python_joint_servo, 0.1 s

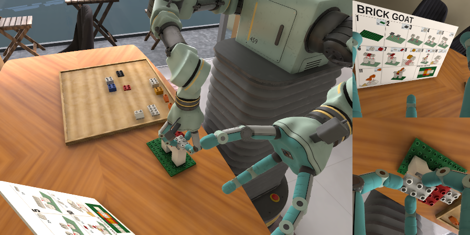R joints 96 -9 -106 76 -107 91 -40, 463 130 845, -1 -1 -100, 10 -100 1, 31, tips 0 -22 131, 23 12 132, -21 11 132. L joints -37 98 38 131 -161 54 24, 539 398 1049, 92 -2 -39, 30 -57 76, 142, tips 0 82 147, 71 -41 147, -71 -41 147. Torso joints 288. Base. Camera 718 524 1345, -38 -66 -65, -88 47 4
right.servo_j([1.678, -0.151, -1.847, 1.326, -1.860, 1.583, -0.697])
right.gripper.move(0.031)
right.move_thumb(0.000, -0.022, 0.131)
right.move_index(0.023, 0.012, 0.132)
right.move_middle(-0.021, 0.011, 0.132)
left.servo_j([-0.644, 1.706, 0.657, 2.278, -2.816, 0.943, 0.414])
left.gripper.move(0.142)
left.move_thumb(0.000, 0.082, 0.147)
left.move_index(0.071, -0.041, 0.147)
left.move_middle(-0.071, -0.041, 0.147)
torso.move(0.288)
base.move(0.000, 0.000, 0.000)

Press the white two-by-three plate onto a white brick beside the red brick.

right.servo_j([1.678, -0.149, -1.847, 1.330, -1.862, 1.580, -0.693])
right.gripper.move(0.017)
right.move_thumb(0.000, -0.020, 0.130)
right.move_index(0.013, 0.010, 0.128)
right.move_middle(-0.011, 0.009, 0.127)
left.servo_j([-0.644, 1.705, 0.657, 2.278, -2.815, 0.942, 0.413])
